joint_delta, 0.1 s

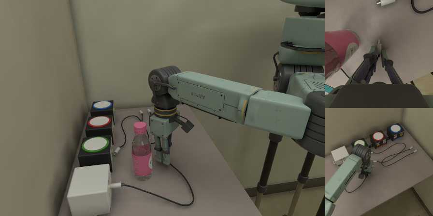R joints -58 96 88 121 85 89 164, 642 -17 36, 1 1 -100, -73 -68 -2, 11. Torso joints 588. Base. Camera 792 509 464, -24 -87 -43, -96 27 -1

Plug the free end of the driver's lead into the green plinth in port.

R557536492475496517377489 B500500500
